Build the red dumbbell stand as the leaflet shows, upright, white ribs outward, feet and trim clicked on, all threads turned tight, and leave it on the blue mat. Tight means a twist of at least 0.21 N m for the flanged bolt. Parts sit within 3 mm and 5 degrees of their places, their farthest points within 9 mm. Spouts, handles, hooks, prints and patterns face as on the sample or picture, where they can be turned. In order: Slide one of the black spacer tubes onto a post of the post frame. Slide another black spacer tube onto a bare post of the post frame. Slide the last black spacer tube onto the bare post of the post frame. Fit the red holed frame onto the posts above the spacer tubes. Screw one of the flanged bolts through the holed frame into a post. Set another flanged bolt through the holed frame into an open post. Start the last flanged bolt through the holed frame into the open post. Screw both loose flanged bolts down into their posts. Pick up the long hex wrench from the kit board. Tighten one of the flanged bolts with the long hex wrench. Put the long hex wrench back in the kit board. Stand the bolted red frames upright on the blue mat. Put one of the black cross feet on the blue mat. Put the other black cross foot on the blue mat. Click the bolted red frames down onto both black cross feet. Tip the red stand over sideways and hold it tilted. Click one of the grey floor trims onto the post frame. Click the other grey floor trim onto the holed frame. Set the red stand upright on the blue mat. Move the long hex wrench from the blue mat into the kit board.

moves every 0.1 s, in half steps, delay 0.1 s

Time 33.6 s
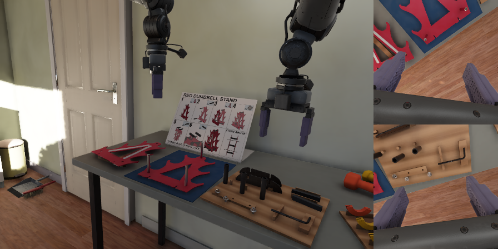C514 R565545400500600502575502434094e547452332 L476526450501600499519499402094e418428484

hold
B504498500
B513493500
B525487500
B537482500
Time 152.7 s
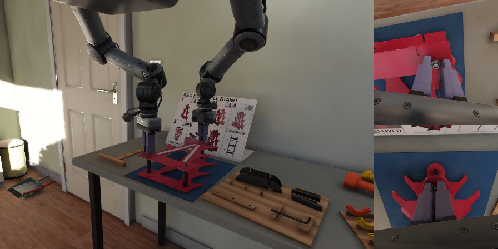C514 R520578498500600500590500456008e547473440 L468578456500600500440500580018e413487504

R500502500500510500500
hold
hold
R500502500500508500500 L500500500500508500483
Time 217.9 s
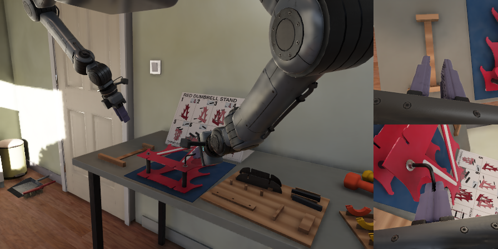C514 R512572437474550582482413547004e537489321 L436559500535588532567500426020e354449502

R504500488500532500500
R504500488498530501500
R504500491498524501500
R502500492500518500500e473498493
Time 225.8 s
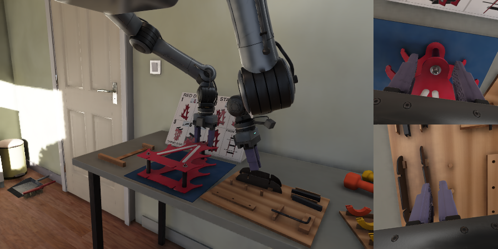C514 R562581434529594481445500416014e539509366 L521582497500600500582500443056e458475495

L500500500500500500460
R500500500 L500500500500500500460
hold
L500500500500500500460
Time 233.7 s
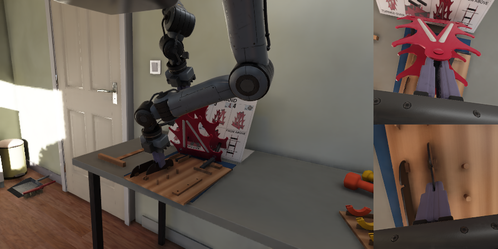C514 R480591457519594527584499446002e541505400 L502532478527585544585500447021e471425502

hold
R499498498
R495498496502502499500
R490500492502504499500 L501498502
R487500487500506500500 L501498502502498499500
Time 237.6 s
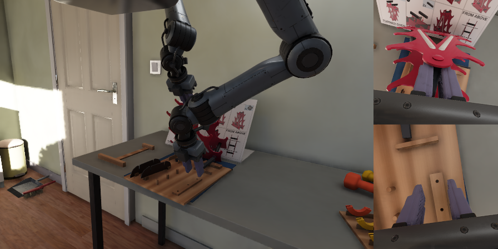C514 R512591440524591533581500441038e568491397 L504536481530577556588500453015e481429490

R499528498
R501516502
R499506503
hold
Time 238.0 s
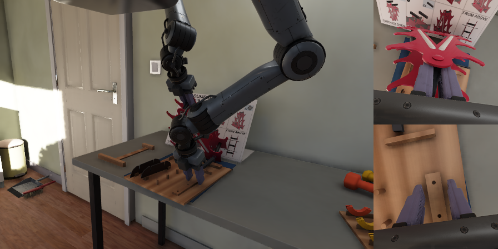C514 R512597440524591533581500441038e566492397 L504536481530577556588500453015e481429490

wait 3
R500500500500500500462
hold
hold
R499500503
hold
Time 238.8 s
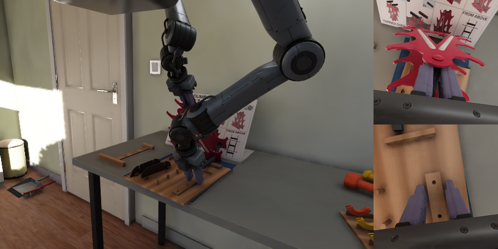C514 R512597440524591533581500441024e566492397 L504536481530577556588500453015e481429490

hold
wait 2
R501500502
R503500498
R508500493
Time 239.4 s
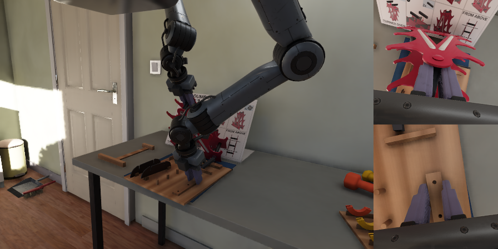C514 R512597440524591533581500441023e566492397 L504536481530577556588500453015e481429490

R515500482
R523500472
R528500462
R534502456
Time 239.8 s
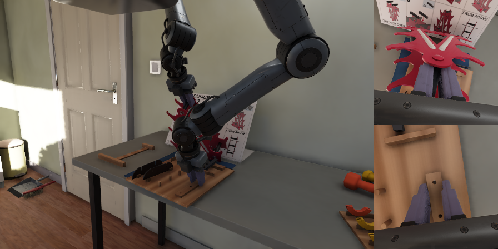C514 R515597435524591534581500441023e570489397 L504536481530577556588500453015e481429490

R539502456
R543502455500502500500e526480477
R546502456e525488457
R547502458497504499500e523490444
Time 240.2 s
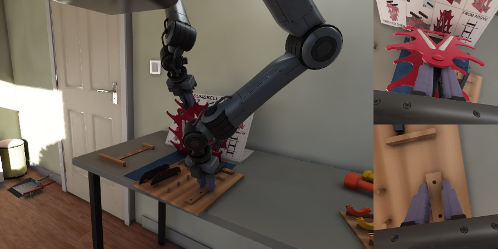C514 R524597426524591534581501441023e576485392 L504536481530577556588500453015e481429490

R547504458e521490438
R550504458499504498500e518490433
R550504456e516490430
R550504456499504498500e512488427
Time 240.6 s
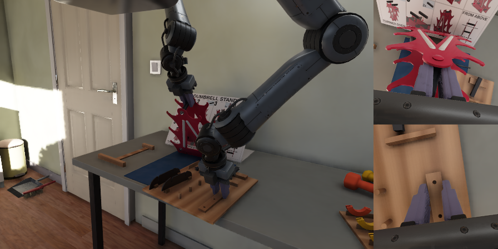C514 R534597417524591533579501439023e580482378 L504536481530577556588500453015e481429490

R549504457e509486429
R549504457497506499500e505486431
R546504456496512498500e502488438
R539504453498516497500
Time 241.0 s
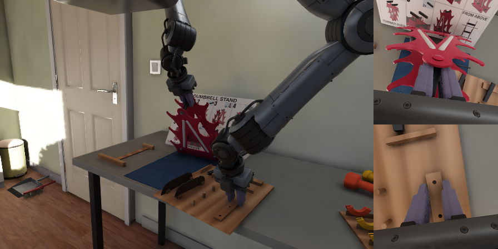C514 R545597407525591532577502436023e582479363 L504536481530577556588500453015e481429490

R532502453499522498500
R530502454498528497500
R519502465499532498500
R510502473499534498500
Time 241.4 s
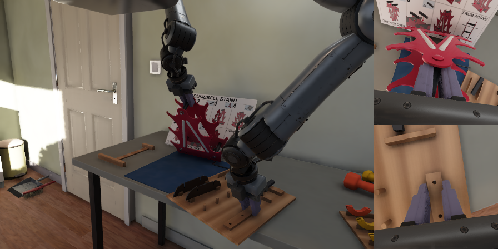C514 R551597397531591527564501423023e581477357 L504536481530577556588500453015e481429490

R502504485499536498500
R498504489499538498500
R497502495499540498500
R496502498500542500500
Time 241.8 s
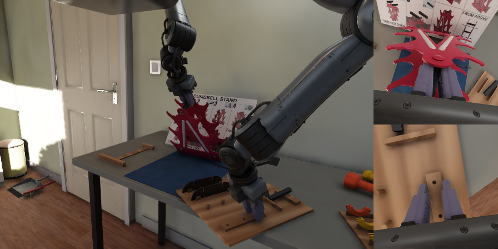C514 R551597393537591518542500409023e579479355 L504536481530577556588500453015e481429490

R493504504500542500500
R492504510500540500500
R491504512500542500500
R492504514500542500500
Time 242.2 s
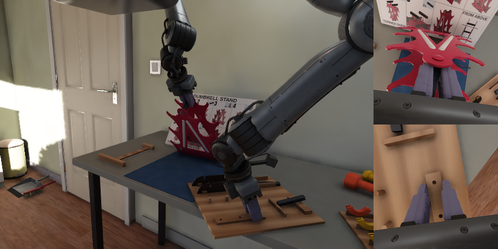C514 R550597393541591506515500401023e576482352 L504536481530577557588500453015e481429490

R491504517503542501500
R491504520503542501500
R493504523503542501500
R496504528503542501500
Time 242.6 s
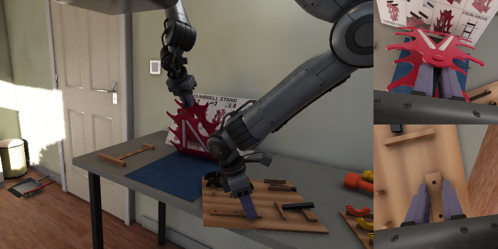C514 R549597396541591494486499401023e568488347 L504536481530577557588500453015e481429490

R497504530502542499500
R497504530502540499500
R499502529503538501500
R499502529503536501500
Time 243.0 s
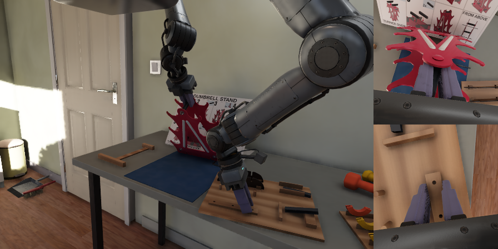C514 R548597402538591482458500409023e554496343 L504536481530577557588500453015e481429490

R498502524500530500500
R499502522502522499500
R500502516502514499500
R500502512502510499500
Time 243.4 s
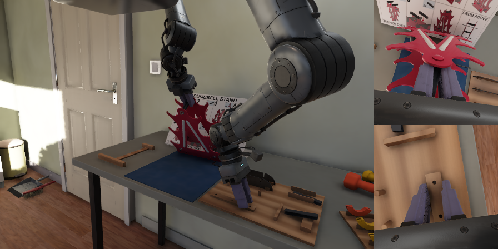C514 R548597406533591475441499419023e546501344 L504536481530577556588500453015e481429490

R500502507502506499500
hold
hold
R499502503502502499510
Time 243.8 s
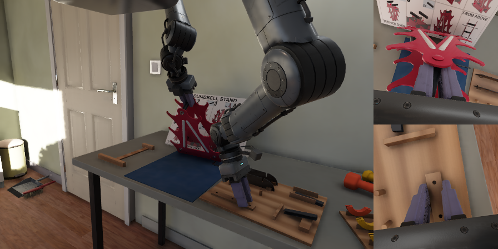C514 R548597407532591475439500421023e545501345 L504536481530577557588500453015e481429490

R499502503502502499507
hold
hold
L499496503
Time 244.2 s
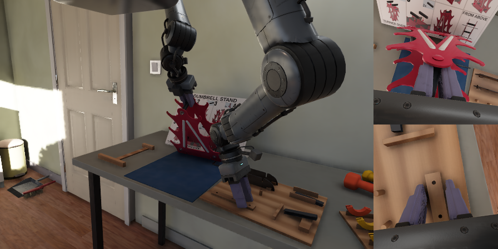C514 R548598407532591475438500421030e545501345 L504536481530577557588500453015e481429490

L499492503500500500500
R498494504 L498484501498500501500
R494484506 L499474498496500500500
R492472510 L502468499496500500500
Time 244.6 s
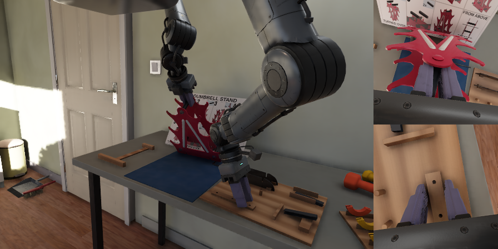C514 R548597407532591475438500421030e545501344 L504535481529579554588500453015e478426494

R489458516 L504464507496502500500
R495452531 L506452513495502503500
R512454551501500502500 L506454517491502508500
R530454569501498502500 L509466518488504507500
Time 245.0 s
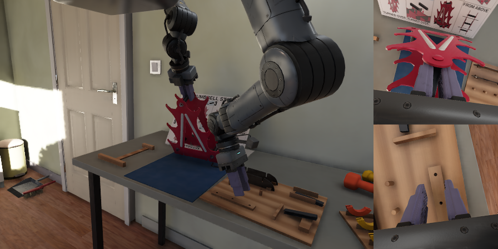C514 R546587412532591475438500421030e542502345 L504528481524587543587500451015e468417504

R540450581502498503500 L509478518485504507500e459476529
R542450585 L510484517485502509500e467486522
R541452583501498502500 L510490517483502510500e467496522
R535462574504498502500 L510496517482502509500e474500515
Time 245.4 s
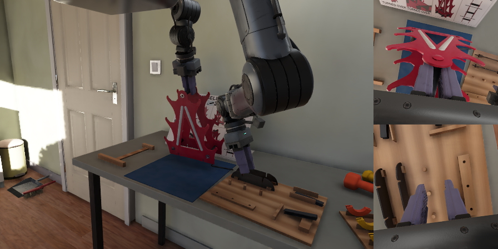C514 R554577429530592476439500421030e537508356 L505526484514595526586501449015e457415512

R526480559504498502500 L511496514482502509500e478502513
R514504536 L507496512483502510500e485502509
R502530515501498502500 L506494510486502508500e491502505
R491544501 L505494509489500504500e493502504
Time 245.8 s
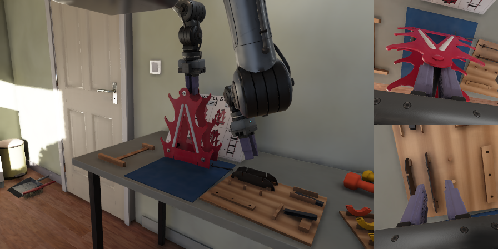C514 R559574440529593478440500420030e537509363 L507527487506599510585501447015e453417515

R489538493503500501500 L503492505492500502500e499498498
R494524494503500501500 L502490503e501496497
L501490502498500501500e502496496
Le501494497
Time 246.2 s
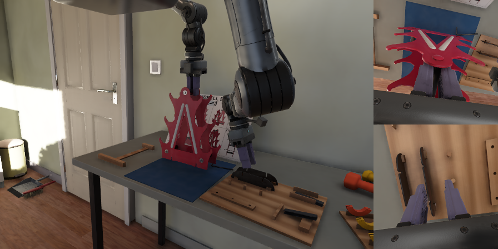C514 R557582438528594479440500420030e537509363 L508528488504600507585500447015e453417515

R501500502
L500488500497500502500
hold
hold
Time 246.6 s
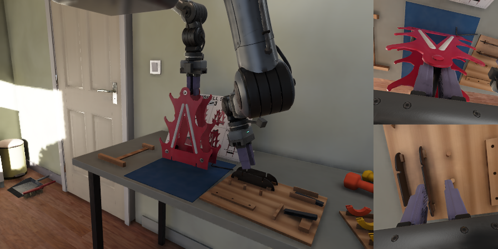C514 R557582439528594479441500420030e537510362 L508528488503600506585500447015e453416515

hold
hold
R502498503 L501492502
R503498505
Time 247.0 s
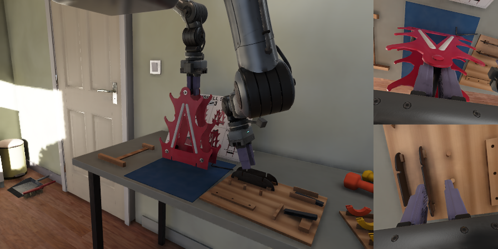C514 R557582439528594479440500420030e537510363 L508528488504600506585500447015e453417515

L501490502
hold
hold
L501490502497500502500
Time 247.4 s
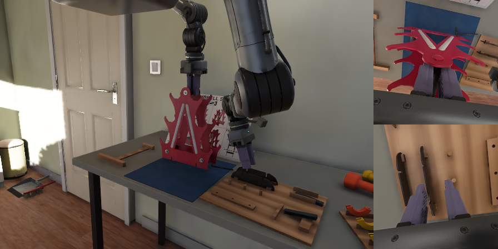C514 R557581439528594479440500420030e537510363 L508528488504600506585500447015e453417515

hold
hold
hold
hold
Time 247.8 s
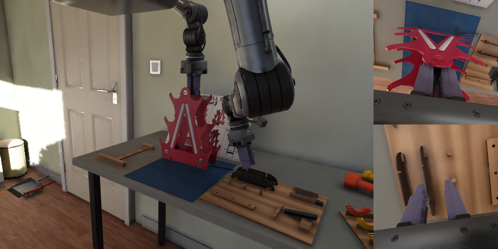C514 R557581439528594479440500420030e537510363 L508528488503600506585500447015e453417515

R503506505500500500488 L499492498
R509516511 L499496498
R516528516 L500500496
R520538518500502500500 L500502496
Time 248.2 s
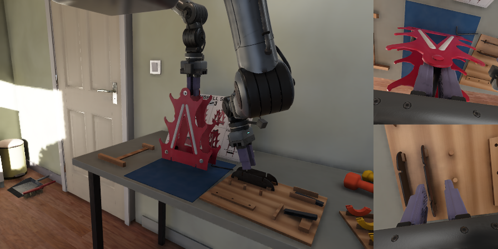C514 R558584440528594479441500420030e538510366 L508529488503600506585500447015e453418515

R519540512 L501502497
R514538503 L500500500
R510530497 L498498501
R508520498 L500496500
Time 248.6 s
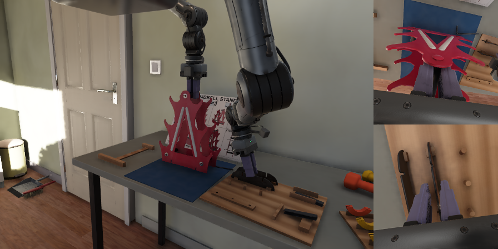C514 R562593442528594479440500420018e540510370 L508531487504600506585500447015e454419515

R504510500 L500492500
hold
L498492501
L498492501498498501500
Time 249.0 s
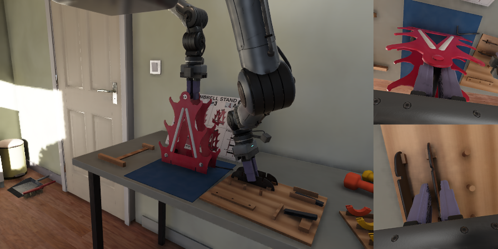C514 R563595441528594479440500420018e540509370 L508532487503600506585500447015e454420515

hold
hold
R501500502500500500482 L501502502500502500540
L501502502500500500540
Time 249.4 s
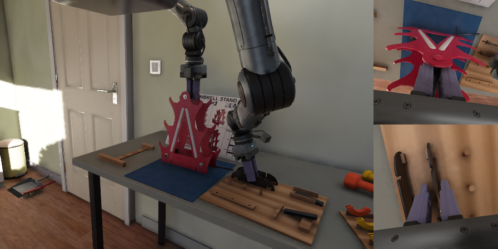C514 R563595441528594479440500420018e540509370 L508532487504600506585500447015e454420515

L498500504501500502540
R498498501 L498500504501500502540
L497500502500500500540
L497500502500500500540
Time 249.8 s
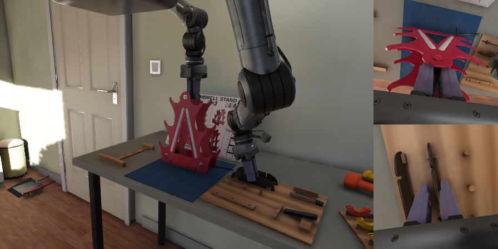C514 R563595441528594479440500420018e540509370 L508532487504600506585500447015e454420515

L498500501501500502540
L501500502500500500534
hold
L498502501
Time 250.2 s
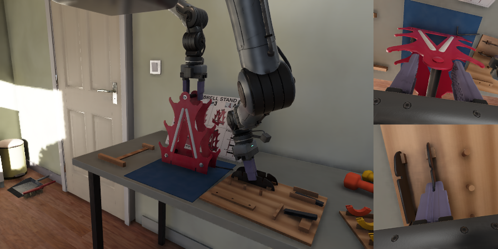C514 R563595441528594479440500420002e540509370 L508532488504600506585500447059e454420515

hold
R500498500
R500494500 L499498498
R500486500 L496498493
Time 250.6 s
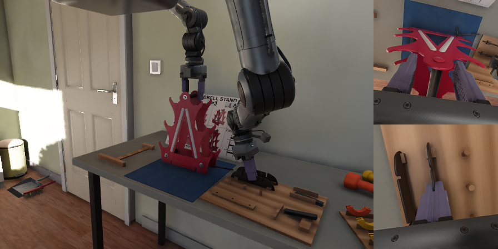C514 R563594441528594479440500420002e540509369 L507532487504600506585500447059e454420515

R500482500 L493500488499500498500
R500484500 L494500487498500489500
R500488500 L498500489495498480500
L500502493491496470500e441510531
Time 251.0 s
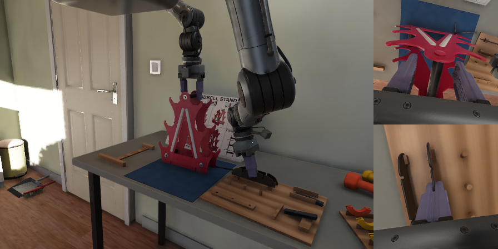C514 R563591441528594479440500420002e540510368 L506532485511599504585493448059e449421518

L503502493490496464500
L502500492490498464500
L500500493489498467500
R500498500 L501498495492498475500
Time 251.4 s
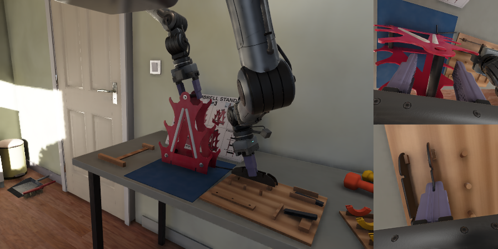C514 R563591441528594479440500420002e540509369 L507532483537593497581467451059e432426524

L501498497494498483500
L502500499497500490500
hold
hold
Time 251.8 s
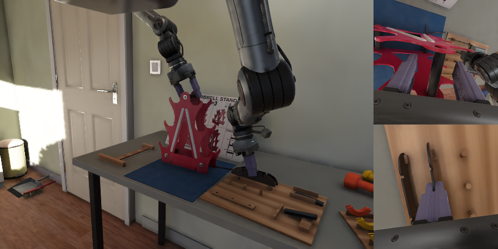C514 R563591441528594479440500420002e540509368 L507532483544589495578459453059e426428526

hold
hold
hold
R499500498
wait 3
R500488500
